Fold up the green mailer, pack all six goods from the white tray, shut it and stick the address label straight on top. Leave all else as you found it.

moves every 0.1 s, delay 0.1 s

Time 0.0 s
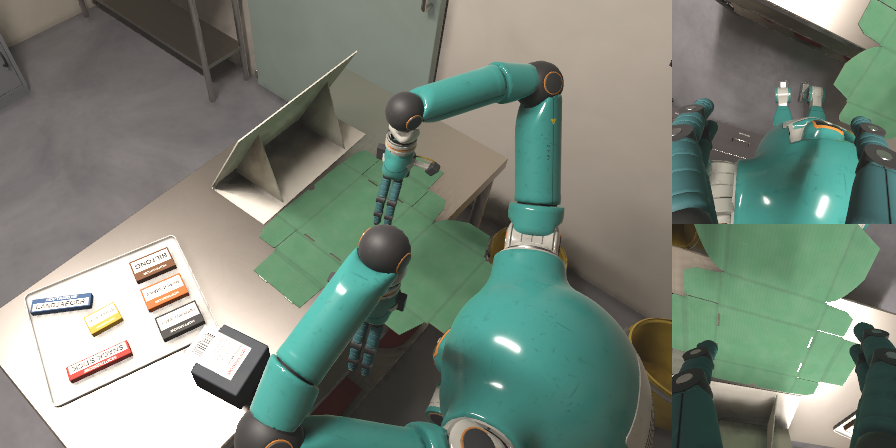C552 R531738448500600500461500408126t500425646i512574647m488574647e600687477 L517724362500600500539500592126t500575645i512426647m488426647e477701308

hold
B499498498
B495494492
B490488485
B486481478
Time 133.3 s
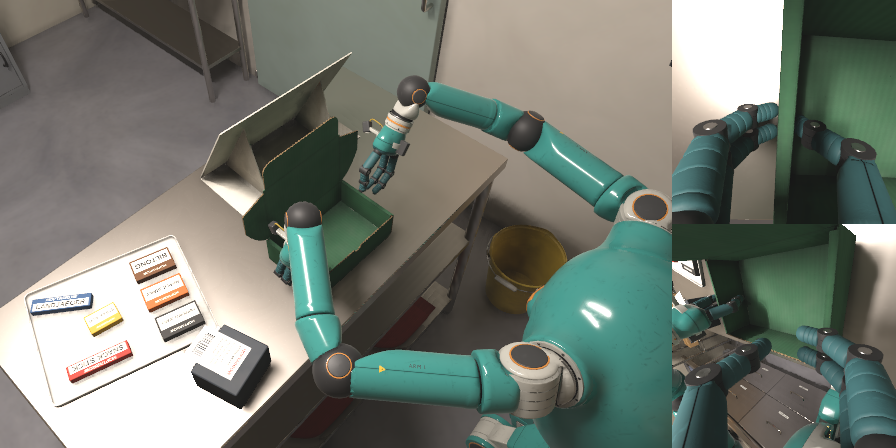C552 R518754469460580455555560558024t500479646i512520646m488521647e611737497 L477780429489598514568498573011t500514644i512486645m488486645e501741351

R500500500 L500456499508500492500t500503500i500497500m500497500
R500502500 L502460500508500490500t500504501i500497501m500497501
R499506499 L503475501508501488500t500504501i500497501m500497501
R499510498500501500500 L504490502508502485500t500504501i500497501m500497501
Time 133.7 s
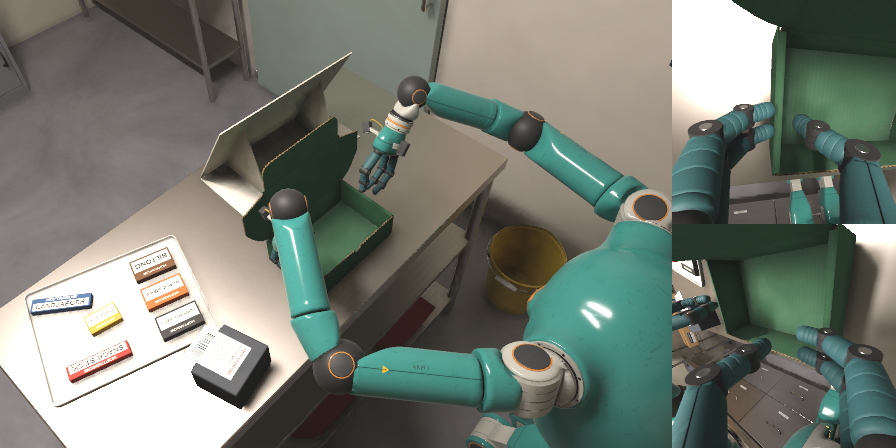C552 R518755469460580455555560558024t500479646i512520646m488521647e611738497 L478764429503597525567479571018t500518645i512483646m488483646e501735350

R499511497 L505498502508503484500
R499510498500501500500 L506500502509503484500
R499510498 L506500502509502484500i500499500
R499511498500501500500 L506500502508502484500m500499500
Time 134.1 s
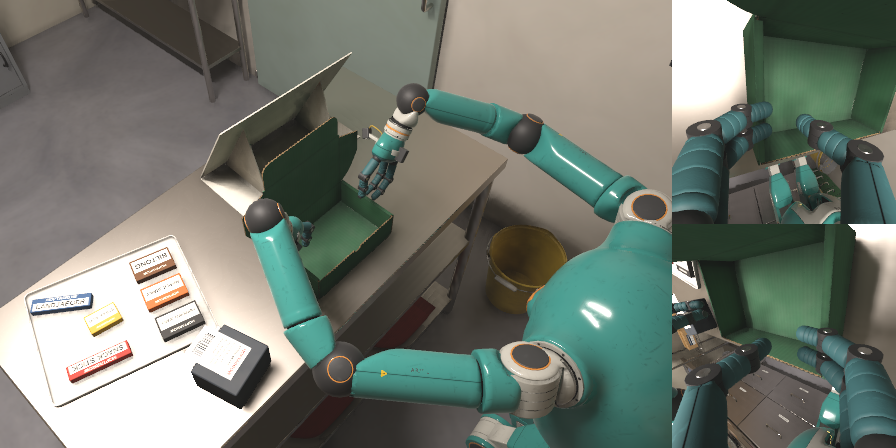C552 R518760468460580455555560558024t500479646i512520646m488521647e611741498 L481763430527589537561455564022t500520645i512481646m488481646e501739350

R499510498 L505502502506502488500
R500510499 L503505502504501492500
R500510499 L502507501
R500510499 L501510501
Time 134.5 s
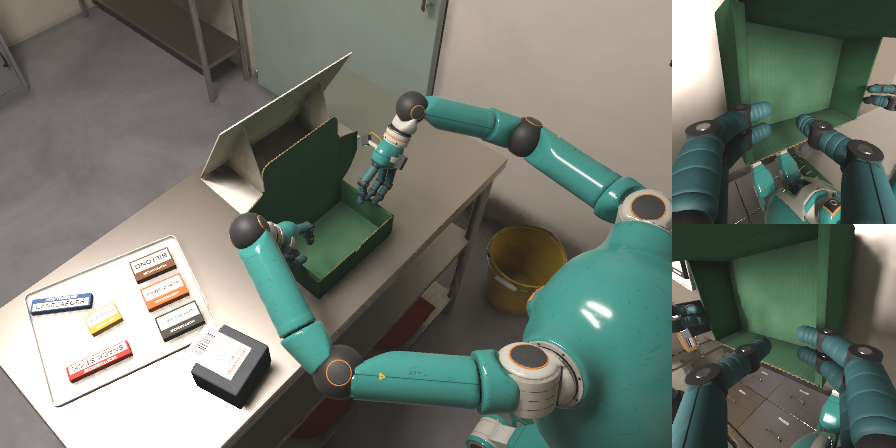C552 R518764468459580456556560557024t500479646i512520646m488521647e612744498 L483764431539582542556443560023t500520645i512480646m488480646e501742350

R499510499 L501510500
R500511500 L501510501
R499514499 L500512501
R498517499i500505502m500505501 L499514501500500499500i500497501
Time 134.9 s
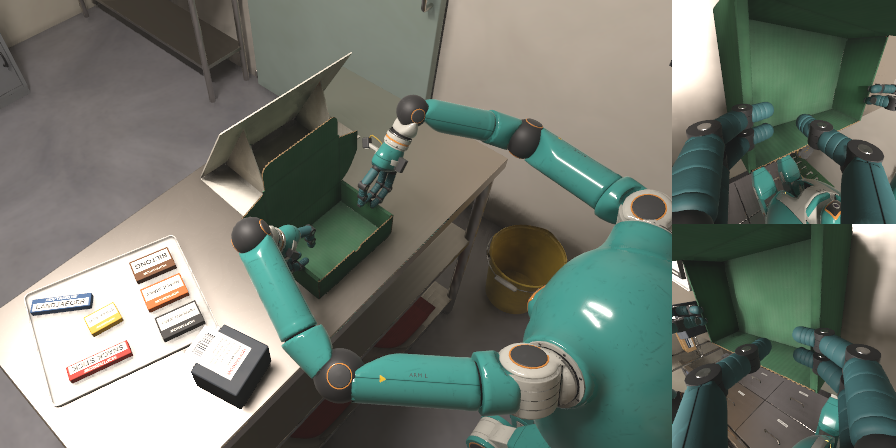C552 R518766468459580456555560557018t500479646i512515644m488515645e612745498 L483767431538582542556443560020t500520645i512483645m488484645e501744349

R498516498i500507503m500507502 L500514501m500495502
Ri500510504m500509503 Li500494503m500493503
Ri500512505m500511504 Li500492503m500491503
Ri500513505m500513505 Li500491504m500490504
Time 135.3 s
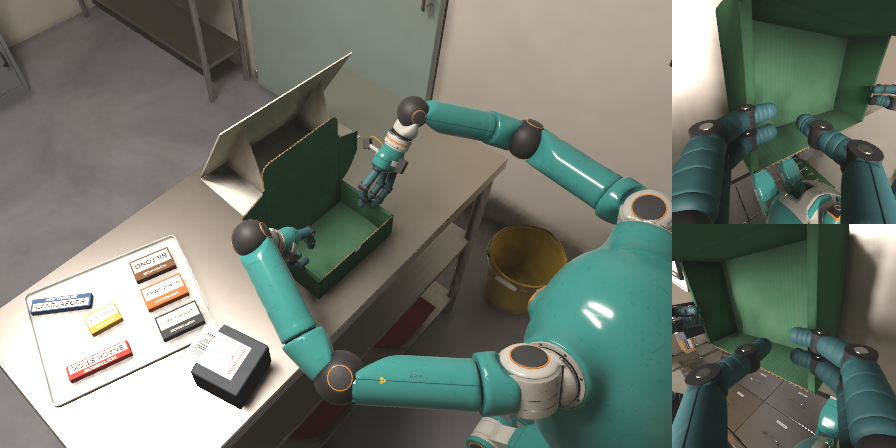C552 R518766468459580456555560558017t500479646i512513644m488513644e612745498 L483767431538582543556443560018t500520645i512485645m488486644e501744349

Ri500515505m500514505 Li500490503m500489504
R497515498i500516505m500515505 Li500489503m500488504
Ri500516505m500516505 L500512502i500488503m500487504
Ri500517505m500517504 L500513502i500487503m500486504
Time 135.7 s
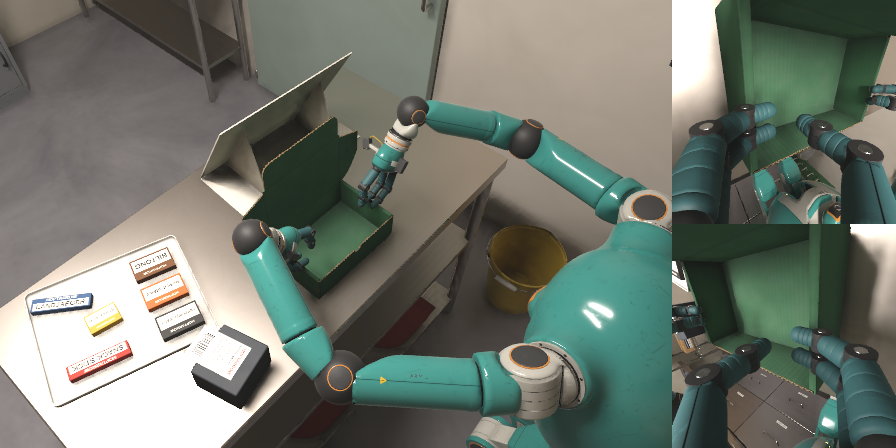C552 R518766468458580456555560558019t500479646i512515645m488515645e612745498 L483767431538582543557443560019t500520645i512484645m488485645e501744349

Ri500518505m500517504 L500515502m500485504
Ri500518504m500517504 L500516501i500486504m500485504
Ri500519504m500518504 L499518501m500484504
Ri500520504m500519504 L499519501i500485504m500483504
Li500484503m500482504
Ri500520504m500519504 Li500483503m500481504
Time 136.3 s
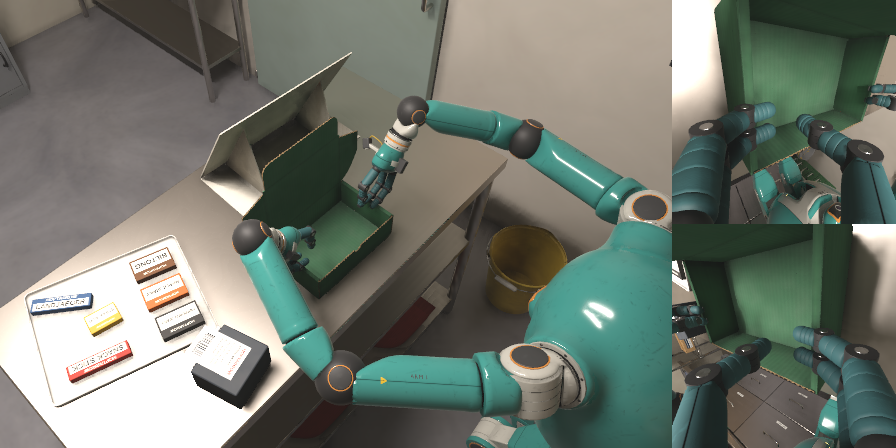C552 R518765467458580456555560558021t500479646i512517646m488517646e612745498 L483767431538582543557443559019t500520645i512484646m488485646e501744349

Ri500521504m500520503 Li500482504m500480505
Lm500479504
R501506501i500522504m500521503 L498507500i500481504m500478504
R505481505e503486503 L495482496i500480504m500478504
R513464510501495499500t500498500i500522502m500520502 L493467490499502501500t500508501i500474502m500471502
R523462513507482502500i500509500m500505500 L496468484499507507500t500516501i500477498m500473498
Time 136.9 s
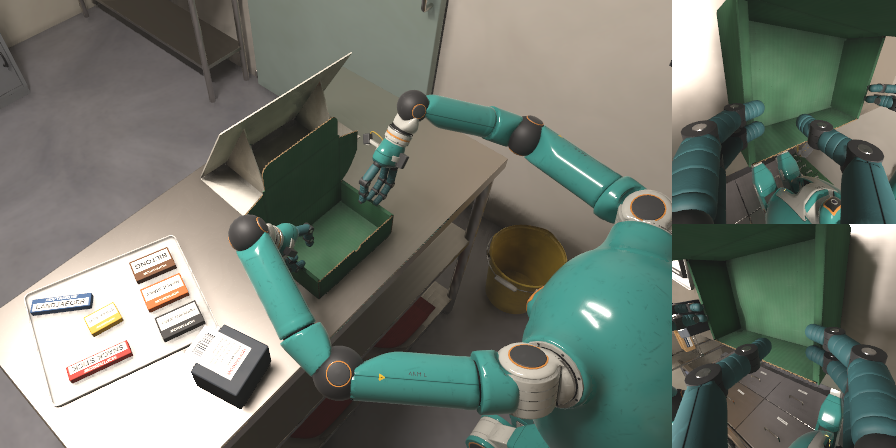C552 R520758470461581456554559560040t500479646i512536650m488536649e613739499 L481760429538583541558444559039t500522645i512466650m488464649e501740350

R531472513512472504500i500490497m500490498 L500481480497510511500t500523500i500486497m500487497e501482491
R533481514514467504500i500484497m500485498 L500492478495512513500t500520500i500494498m500496498
R534485515515464504500 L501496478495513514500i500499499m500502499
R535485514516464504500i500492499m500493499 L501497478496513515500i500501500m500502500
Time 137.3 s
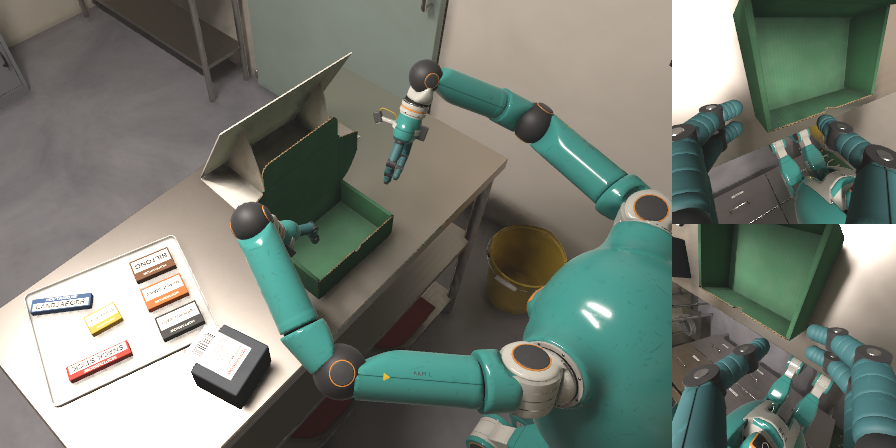C552 R535748476476588458515546587031t500477646i512526647m488525647e615732500 L481754420528591530576460551075t500545646i512453647m488452647e501734346

R535484514517464504500e514475505 L501496477495513515500m500502500e502486481
R535484514516464504500e520465505 L501497477495513514500i500501500e503486479
R535485514516464503500e527462505 L501497477496514514500
R535486514516464503500e530464504 L501498477495514514500
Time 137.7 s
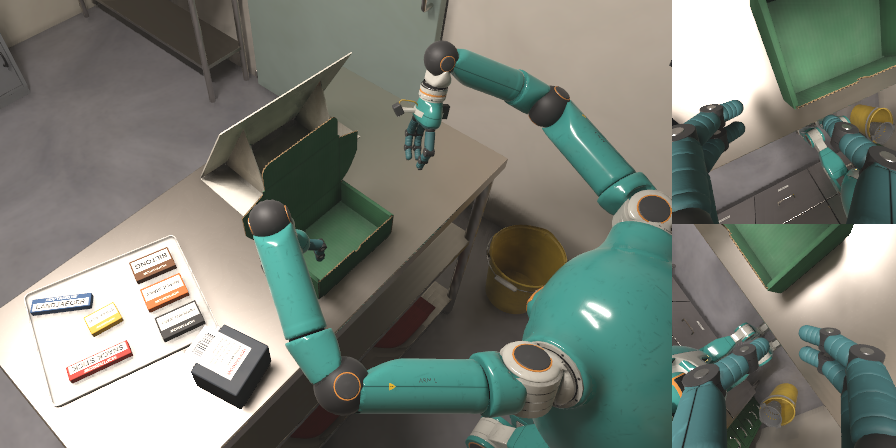C552 R551742482489595472464522590028t500477646i512522647m488522647e624719503 L481753409512597520592481535076t500547646i512454647m488454647e503729337

R535486515515464504500e530470504 L500499478495513513500
R535488516513463503500e531475503 L499501478495513512500
R534489517510463502500e529482503 L498501479496514508500
R532489518507462502500e527484502 L497501480497514504500
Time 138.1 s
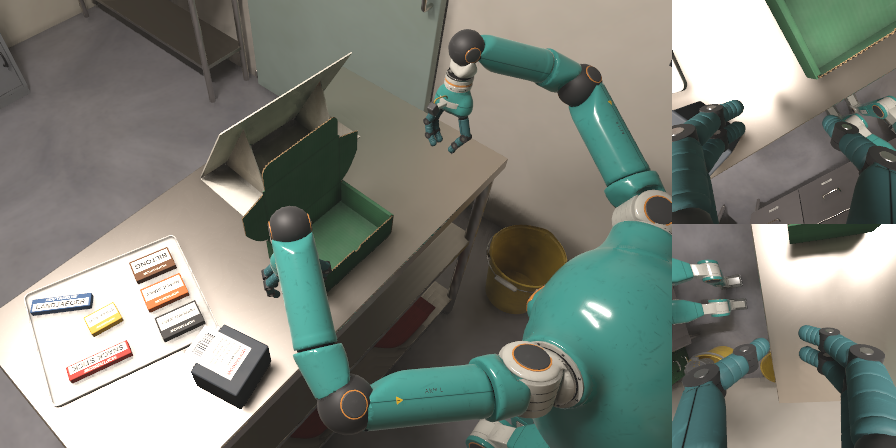C552 R566736489495599487421504561028t500477646i512522647m488522647e637708504 L481753400498599513599500516076t500547646i512454647m488454647e504727329

R531491519505461501500e526486501 L496502480497515501500
R532491519504461500500e526487500 L496502480496515500500
R532492520504461499500e525490500 L496503480496515500500
R532491520504460499500e526492500 L496503481496515501500
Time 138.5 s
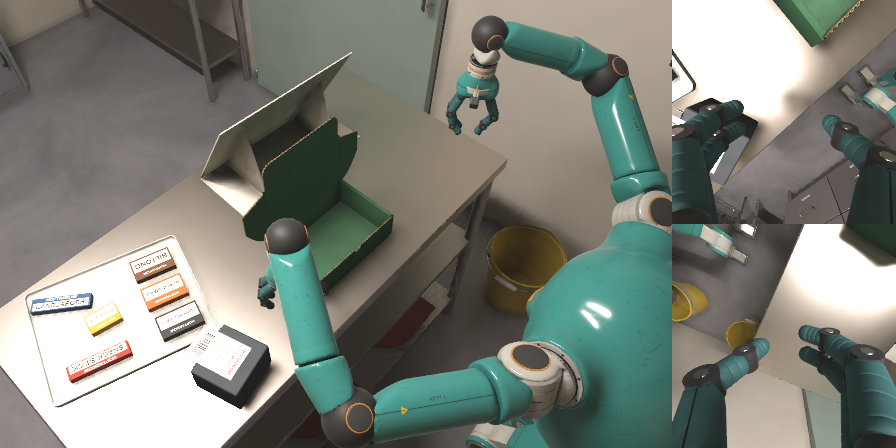C552 R580732498500600493400500507028t500477646i512522647m488522647e649702505 L479754391500600508600501494076t500547646i512454647m488454647e506726324

R532491520504460500500e526495501 L495504481496515501500
R532492519503461500500e525500502 L495504481496515500500
R532492519504461499500e525502502 L495504480496515500500
R532492520504461500500e527498499 L495503480496515500500
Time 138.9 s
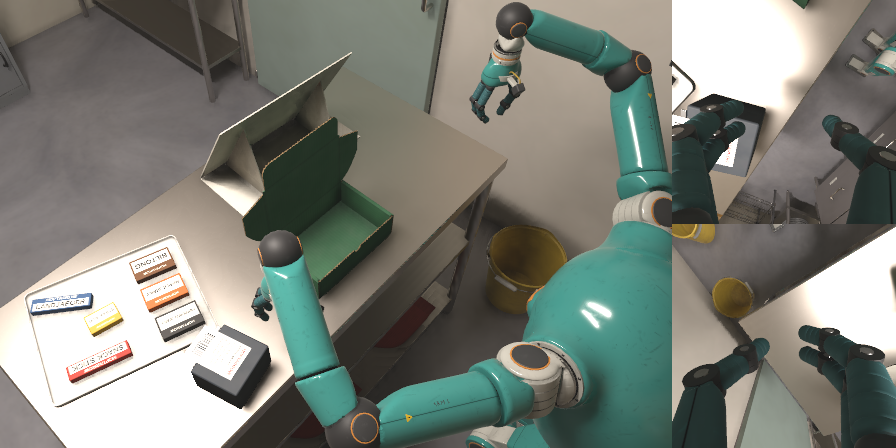C552 R594728507502600500413502450028t500477646i512522647m488522647e661702505 L477755382500600502596500471076t500547646i512454647m488454647e508726319

R526493516503468500500 L497503485497512500500
R514497508502483500500 L499502492
hold
L499501500500500500500
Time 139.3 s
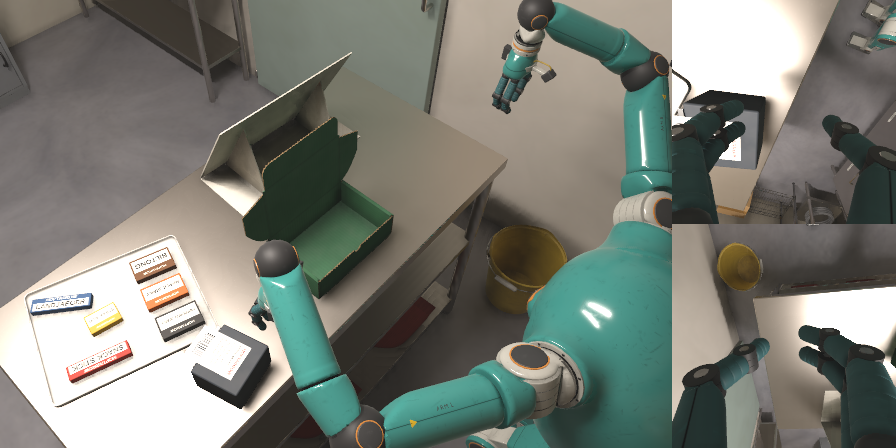C552 R601727511501600503432503427028t500477646i512522647m488522647e667701505 L476756378501600500592500461076t500547646i512454647m488454647e508725317

hold
L500500500
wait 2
L501499500
L501499499
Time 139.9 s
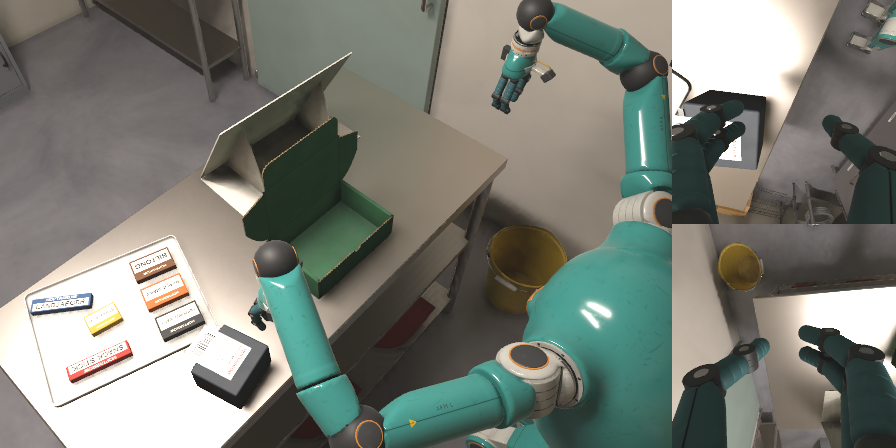C552 R601727511502600503431504427028t500477646i512522647m488522647e667701505 L476756378501600500592500461076t500547646i512454647m488454647e508725317

hold
hold
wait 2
B500502498
B500505496
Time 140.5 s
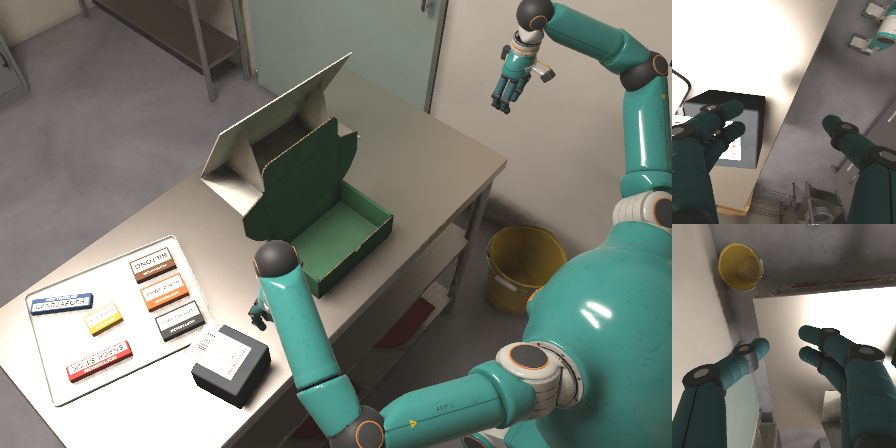C552 R601727511502600503431503428028t500477646i512522647m488522647e667701505 L476755378500600500592500460076t500547646i512454647m488454647e508725317

B500508494
B500511492
B500514490
B500516488
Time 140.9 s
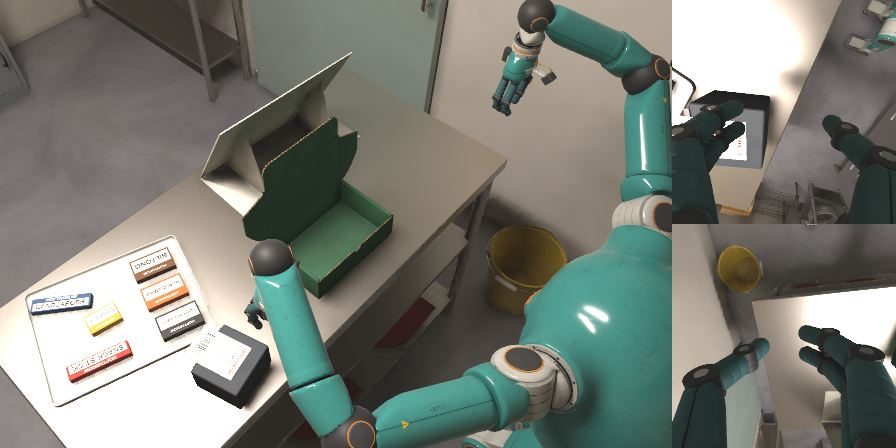C552 R601727508502600503429503429028t500477646i512522647m488522647e667701501 L473755378500600500591500458076t500547646i512454647m488454647e504725317

B501518486
B501521484
B501523482
B500525481
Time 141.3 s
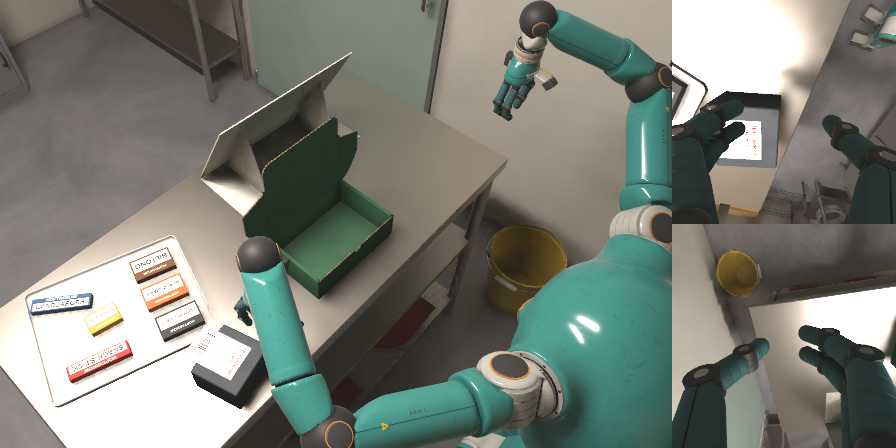C552 R601727504502600503426503433028t500477646i512522647m488522647e667701493 L467756380500600500589500454076t500547646i512454647m488454647e495725317

B500528479
B501530478
B501531476
B501533475
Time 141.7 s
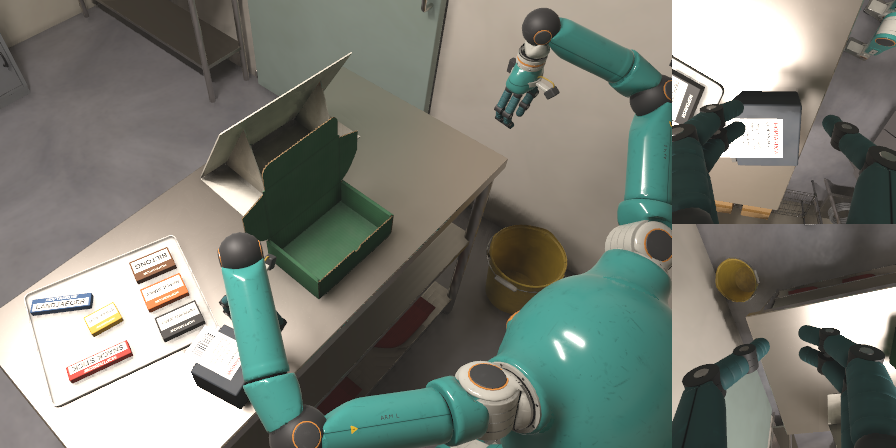C552 R601727497502600503422503438028t500477646i512522647m488522647e665701482 L459756382500600500586500448076t500547646i512454647m488454647e483725317

B501535474
B501536473
B501537472
B501538471
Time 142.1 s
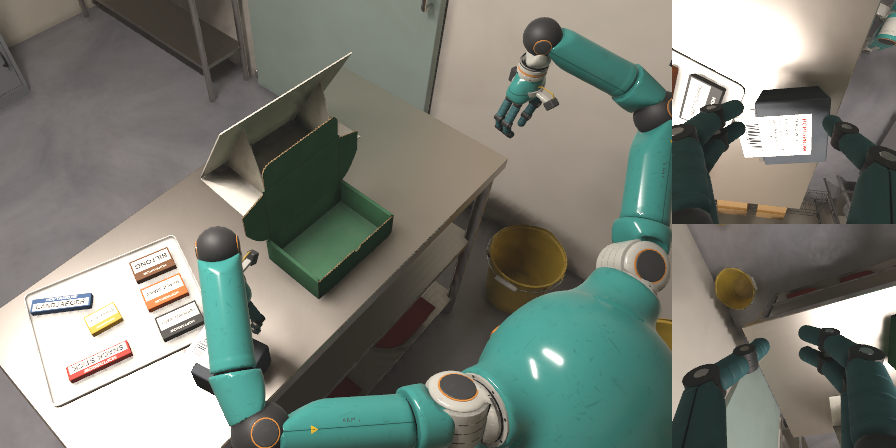C552 R600727488502600503417503444028t500477646i512522647m488522647e663701468 L449756386500600500581500441076t500547646i512454647m488454647e467725319

B502539470
B502539470
B501539470
B501540470
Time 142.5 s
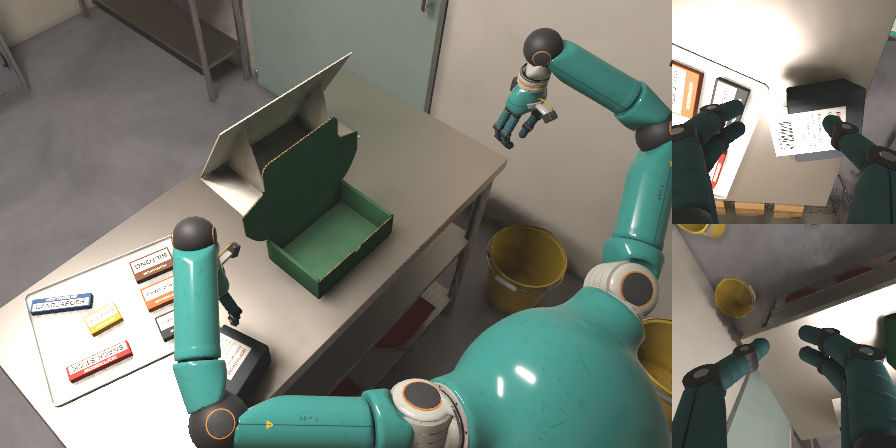C552 R598727479503600503412504452028t500477646i512522647m488522647e659701453 L439756391501600500575499434076t500547646i512454647m488454647e451725323

B501540470
B501540470
B501539470
B502539470
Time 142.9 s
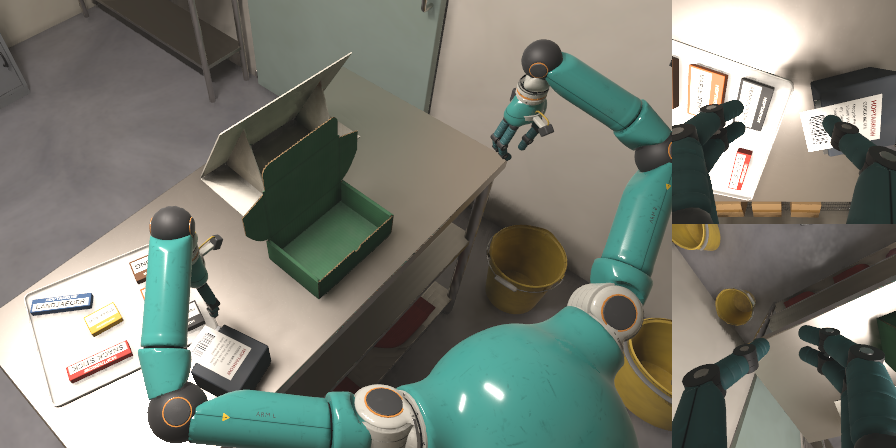C552 R596727470503600502408504460028t500477646i512522647m488522647e654701439 L429756397500600500569500428076t500547646i512454647m488454647e435725328

B502538471
B501537472
B501535473
B501534474
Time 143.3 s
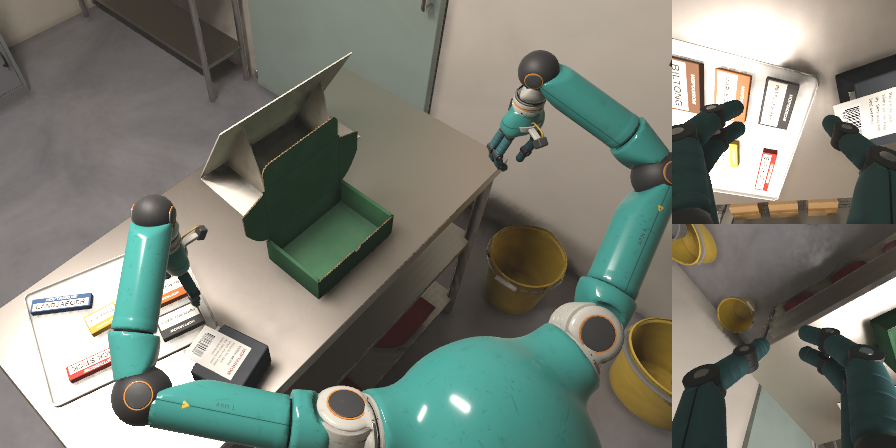C552 R593727462503600502405504468028t500477646i512522647m488522647e648701426 L420756403500600500563500422076t500547646i512454647m488454647e420725335

B501533475
B501531477
B501529478
B500527479
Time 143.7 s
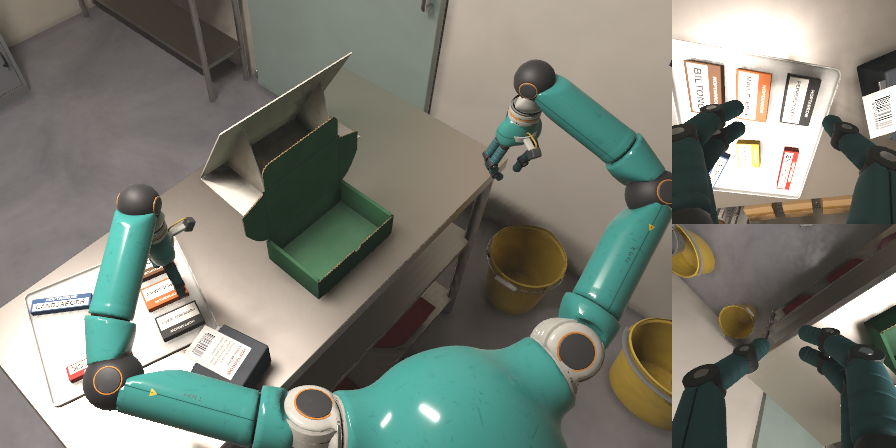C552 R589727456503600502403504475028t500477646i512522647m488522647e642701416 L413756410500600500557500418076t500547646i512454647m488454647e408725341

B500525481
B501523483
B501521484
B500518486
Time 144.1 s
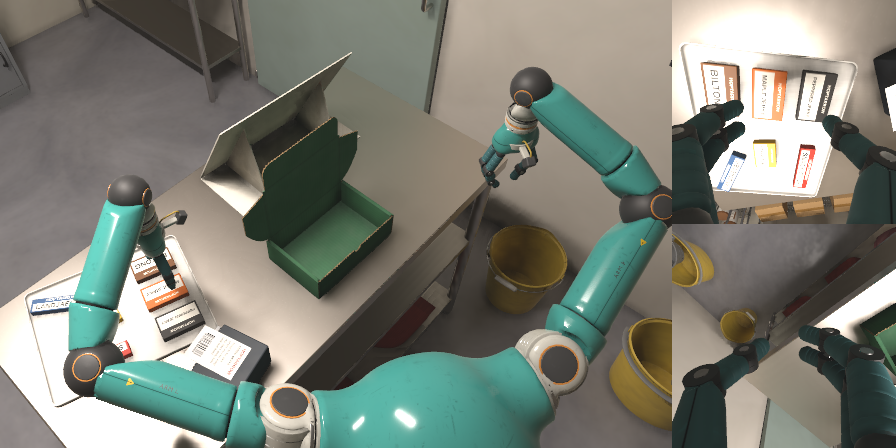C552 R587727451503600502402504480028t500477646i512522647m488522647e637701408 L408756414500600500552500415076t500547646i512454647m488454647e399725346

B500515488
B500513491
B500510493
B500507494
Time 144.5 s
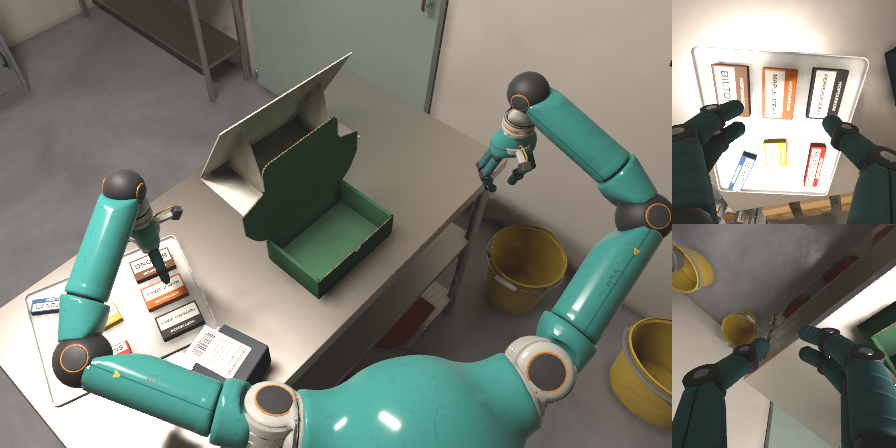C552 R585727448503600502401504483028t500477646i512522647m488522647e634701404 L405756417500600500550500413076t500547646i512454647m488454647e395725349

B500505496
hold
hold
hold
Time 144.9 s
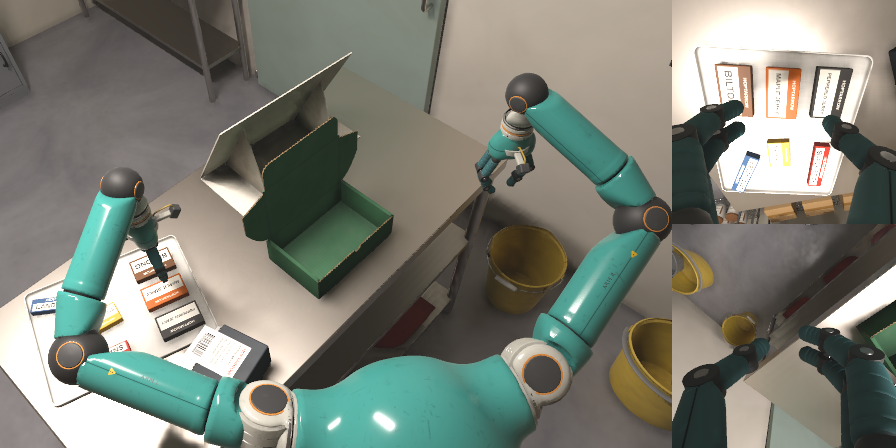C552 R585727448503600502401504484028t500477646i512522647m488522647e633701403 L405756418500600500549500413076t500547646i512454647m488454647e393725350

hold
L499515500
L498529499
L498535499
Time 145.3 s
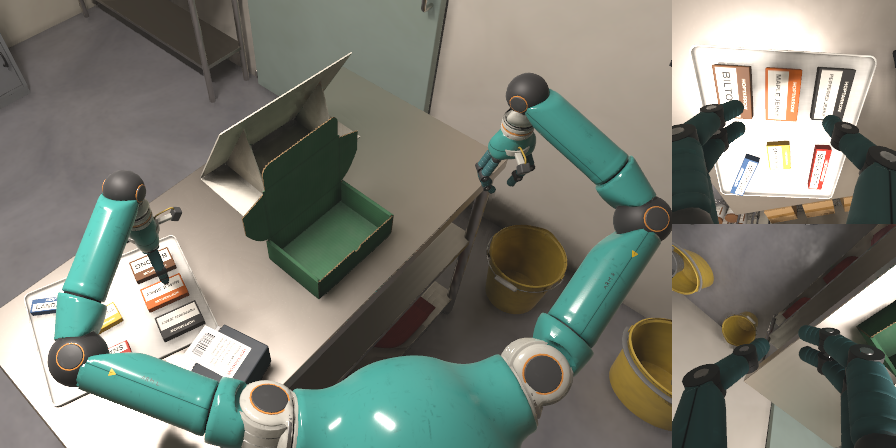C552 R585727448503600502401503484028t500477646i512522647m488522647e634701403 L404762418500600500549499413076t500547646i512454647m488454647e393726348

L499532499
L499520500
L499506500
L500500500
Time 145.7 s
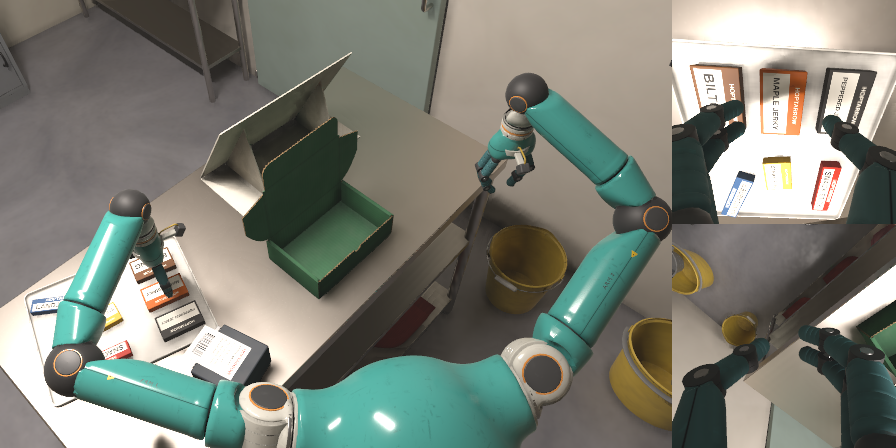C552 R585727448503600502401504484028t500477646i512522647m488522647e633701403 L404771417500600500549499413076t500547646i512454647m488454647e392728346

hold
L500503500t500501500
L498518500500500501500t500497500i500503500m500503500
L496533500t500499500i500502500m500502500
L497535499t500495500i500504500m500504500
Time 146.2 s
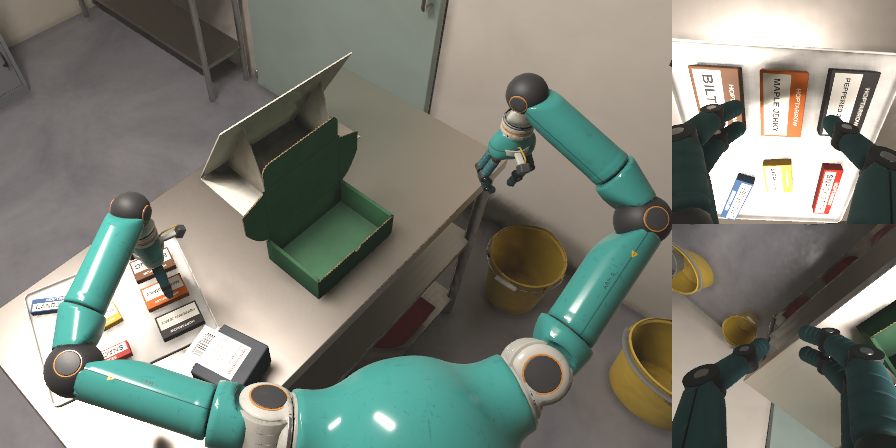C552 R585727448503600502401503484028t500477646i512522647m488522647e633701403 L404776417500600500549500413074t500546646i512455647m488455647e392729345

L498528499t500500499i500500499m500500499
L500515500t500501500m500499500
Lt500502500i500499500m500499500
hold
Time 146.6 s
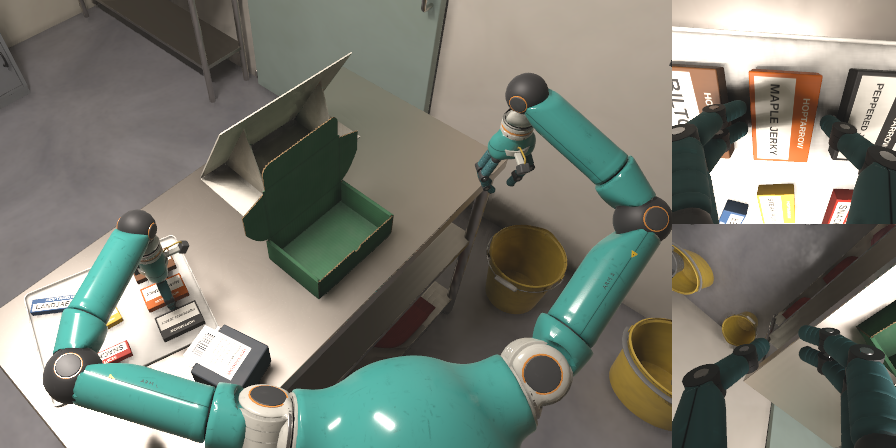C552 R585727448503600502401504484028t500477646i512522647m488522647e633701403 L403786417500600500549500413072t500545645i512456646m488456646e391730344

Lt500496500i500505500m500505500
Lt500495500i500505500
Li500505500m500505500
Lt500495500i500505500m500505500
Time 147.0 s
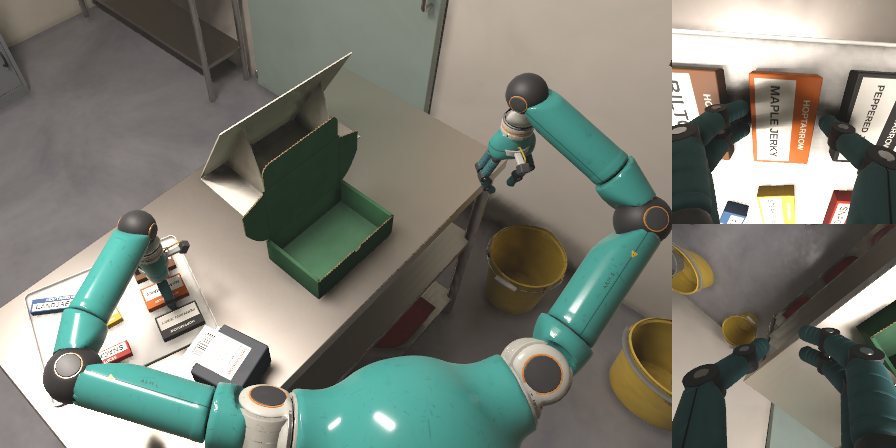C552 R585727448503600502401504484028t500477646i512522647m488522647e633701403 L403785417500600500549500413064t500542646i512460646m488460647e391730344

Lt500495500i500505500m500505500
Lt500495500i500505500m500505500
Lt500495500i500505500m500505500
Lt500497500i500502500m500502500
Lt500491498i500506499m500506499
Lt500485497i500510498m500510498
Lt500484496i500512498m500512498
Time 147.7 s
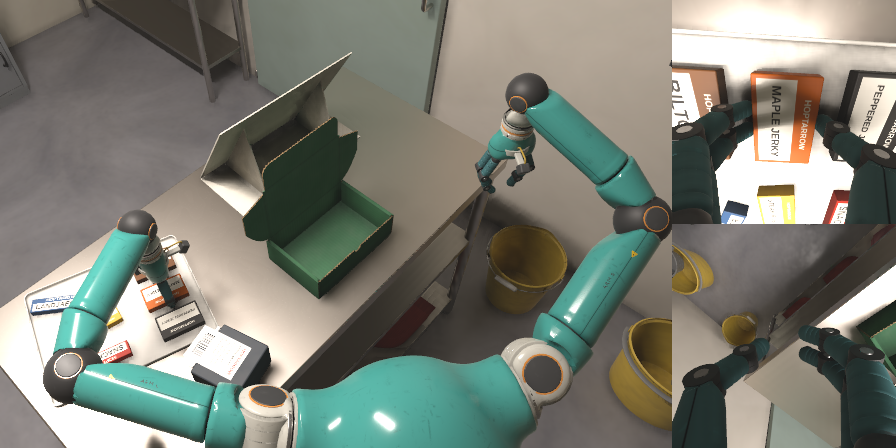C552 R585727448503600502401504484028t500477646i512522647m488522647e633701403 L403785417500600500549500413054t500536645i512464646m488464646e391730344

Lt500483497i500513498m500513498
Lm500513498
Li500513498
hold
L501496500
L507476499
L516456499500498500500
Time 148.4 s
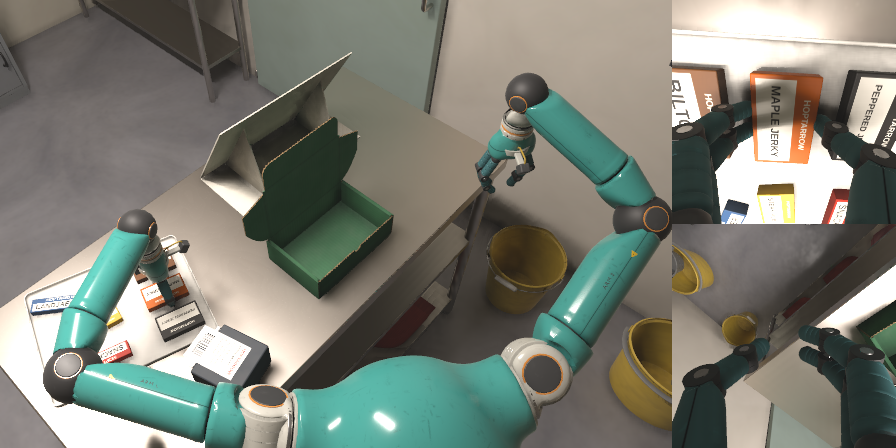C552 R585727448503600502401504484028t500477646i512522647m488522647e633701403 L404781417500600500549500413054t500536645i512465646m488464646e391730344

L535460497500496500500
L552475495500495499500e504496514
L561484493500494499500e505498518
L562486493499493499500e507500525
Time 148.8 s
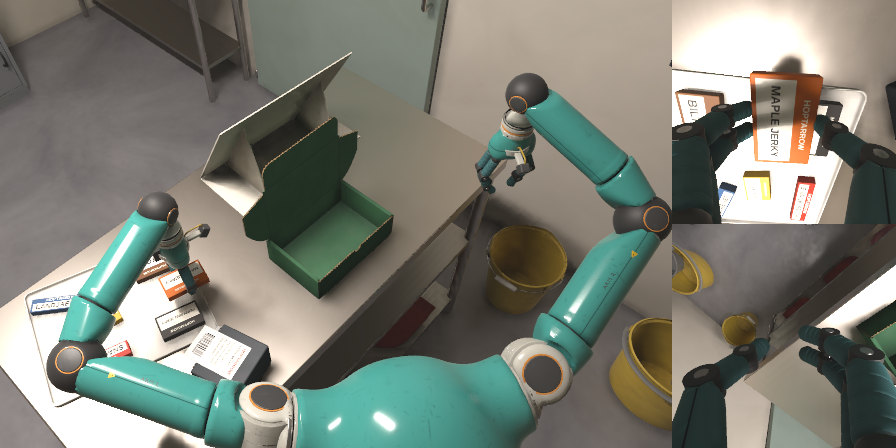C552 R585727448503600502401504484028t500477646i512522647m488522647e633702403 L424768415500600500555500417054t500536645i512465646m488464646e393728349

L563487493499493499500
L562487494500494499500
L562487497500494499500e519494539
L561488502499494499500e525485542
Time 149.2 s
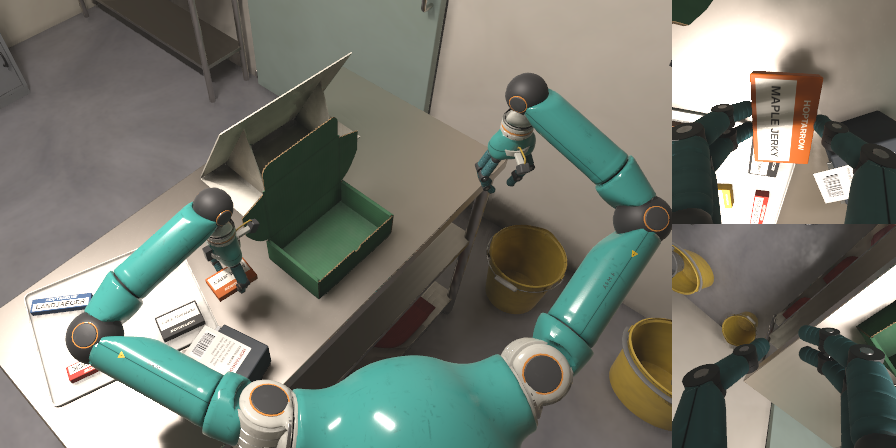C552 R585727448503600502401504484028t500477646i512522647m488522647e633702403 L451763413500600500563500422054t500536645i512465646m488464646e399727364

L559491514499494499500e531486546
L555494527500495499500e537484546
L548498538500497500500e541488544
L544499546501497500500
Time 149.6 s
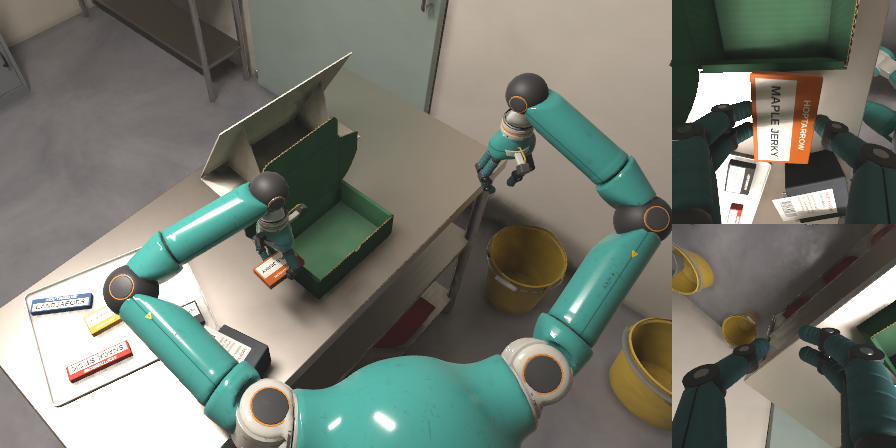C552 R585727448503600502401504484028t500477646i512522647m488522647e633701403 L474760423499600499568500427054t500536645i512465646m488464646e414721384

L540501548
L539501548500498499500
L539501549501497499500
L539502549501497500500
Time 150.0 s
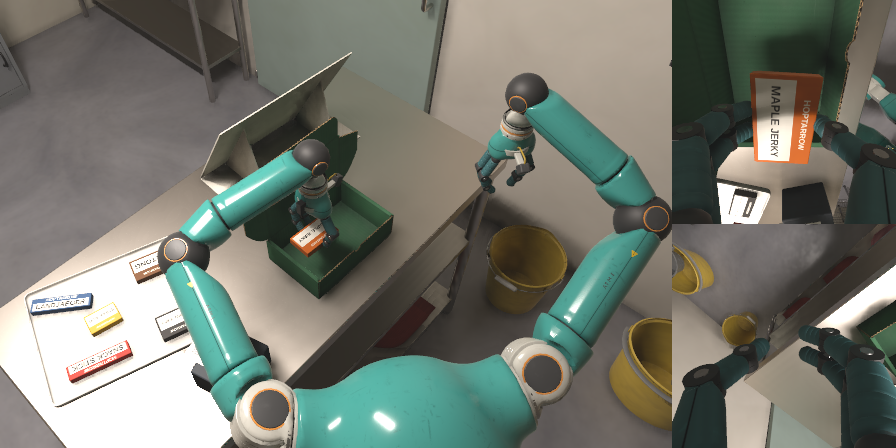C552 R585727448503600502401504484028t500477646i512522647m488522647e633701403 L492760444500600499571499430054t500536645i512465646m488464646e436721400

L538507547501498500500
L533515542501498500500
L519528527
L507539512e504518503
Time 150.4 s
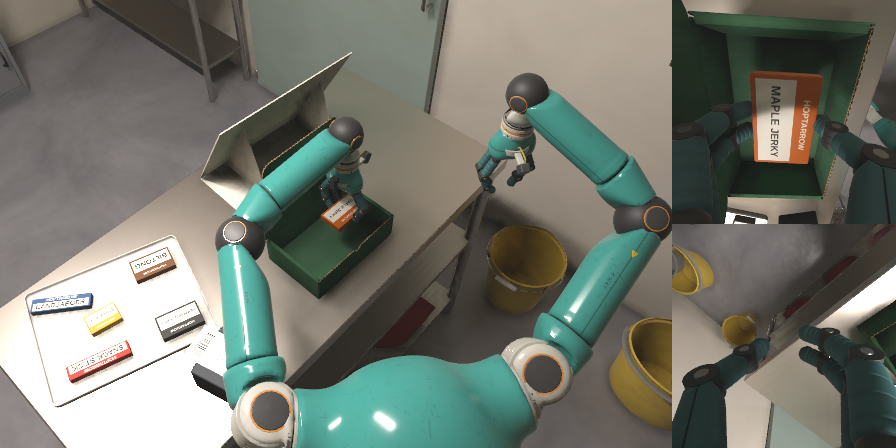C552 R585727448503600502401504484028t500477646i512522647m488522647e633701403 L506766461499600499573500432054t500536645i512465646m488464646e457724407

L500545504e493522502
L499542501e492520501
L500527500e494514500
L500509500
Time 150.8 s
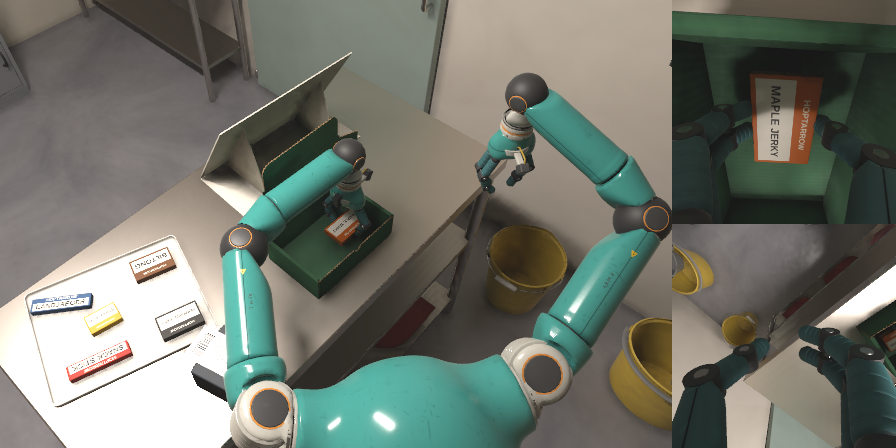C552 R585727448503600502401504484028t500477646i512522647m488522647e633701403 L506783462500600499573500432054t500536645i512465646m488464646e455732408

hold
hold
L500505500
L500510500t500488498i500510499m500510499
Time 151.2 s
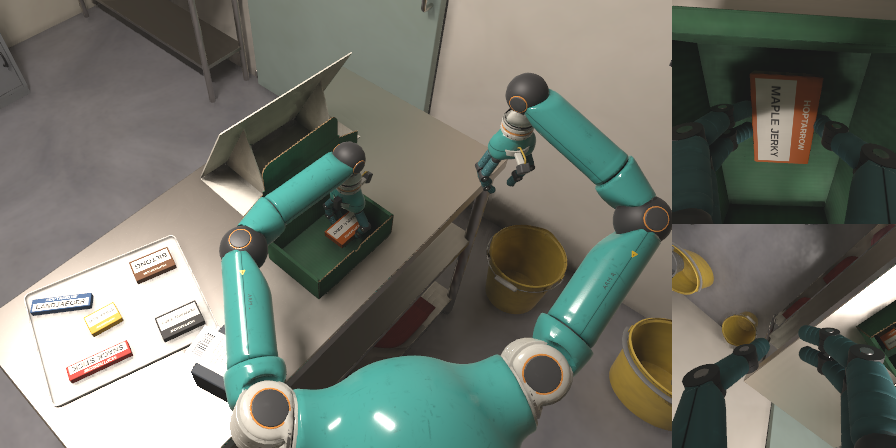C552 R585727448503600502401504484028t500477646i512522647m488522647e633701403 L506784462500600500573500432054t500536645i512465646m488464646e455732408

L500508499t500496500i500503500m500503500
L500503500t500501500i500499500m500499500
Lt500502500i500498500m500498500
Lt500503500i500497500m500497500
Lt500503500i500496500m500496500
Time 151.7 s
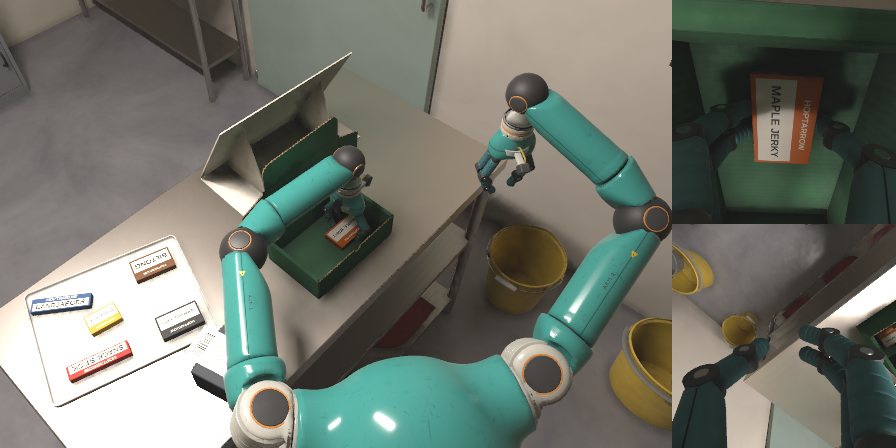C552 R585727448503600502401504484028t500477646i512522647m488522647e633701403 L506786462500600500573500432059t500539646i512462646m488462647e455734408

Lt500503500
Li500498500m500498500
hold
hold
L500474498
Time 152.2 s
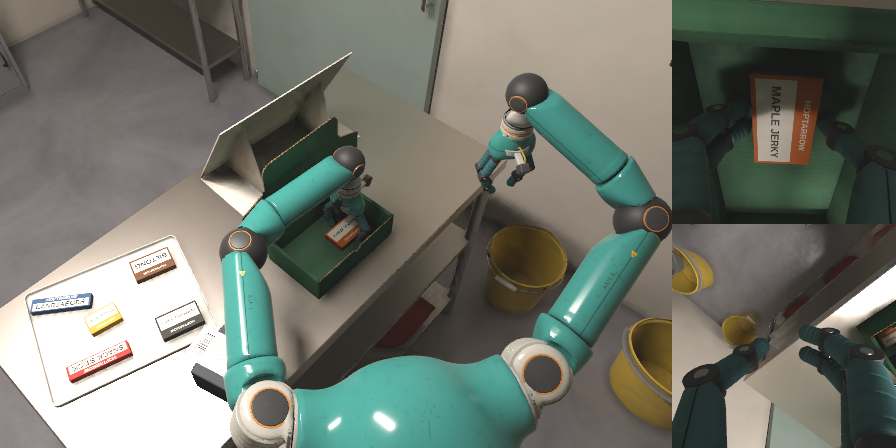C552 R585727448503600502401504484028t500477646i512522647m488522647e633701403 L506786462500600500573500432065t500541646i512460647m488460647e455734408

L499448496t500504500i500496500m500496500
L496438492t500509500i500491500m500491500
Re500500500 L491445485500501500500i500492500m500492500e491470492
L479464473500503500500e469479487
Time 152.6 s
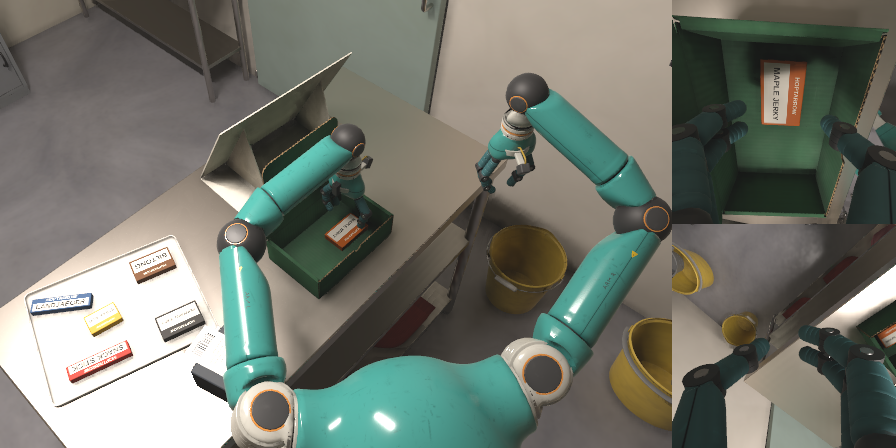C552 R585727448503600502401503484028t500477646i512522647m488522647e633701403 L505762458500600500573500431078t500548646i512453647m488453647e453722406

L467484460500505500500e450483480
L461497454499506500500e444490475
L460501451499506500500
L460504452499506500500
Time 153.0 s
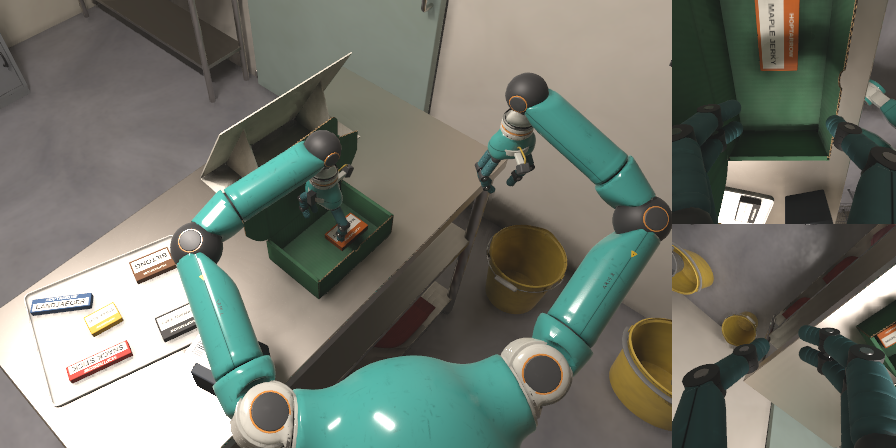C552 R585726448503600502401503484028t500477646i512522647m488522647e633701403 L489758439500600501567501426081t500550646i512451647m488451647e430717396

L460504452499506500500
L459503452499506500500
L457504455499506500500
L451505467499506500500
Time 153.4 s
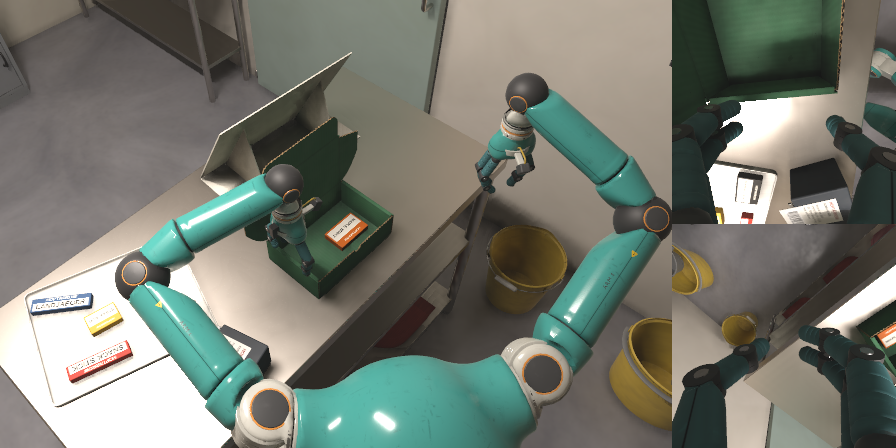C552 R585727448503600502401503484028t500477646i512522647m488522647e634701403 L471760419500600501560501420082t500550646i512451647m488451647e410719379

L445506480499505500500e466503451
L441508497498504500500e475502458
L440509511499503500500
L440509519500502501500
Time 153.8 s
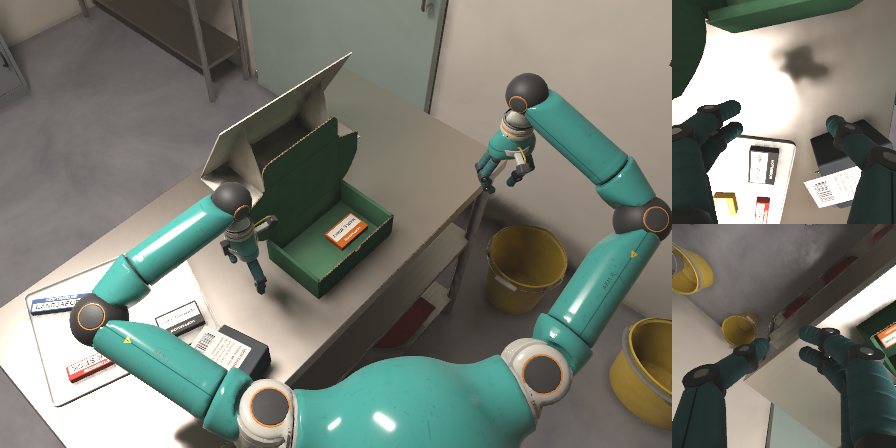C552 R585727448503600502401503484028t500477646i512522647m488522647e633702403 L446763416501600500555500417082t500550646i512451647m488451647e399720361

L441509521500502501500
L442509522500502501500
L442509522500502501500
L443509522500502501500
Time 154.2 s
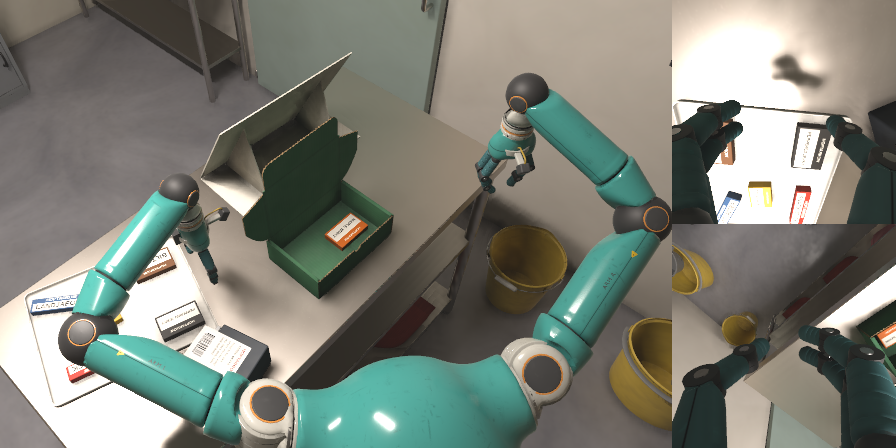C552 R585727448503600502401503484028t500477646i512522647m488522647e633702403 L421766425501600500553499415082t500550646i512451647m488451647e396723357

L442509522500503501500
L442509522e504503511
L446508520501502502500
L467504513
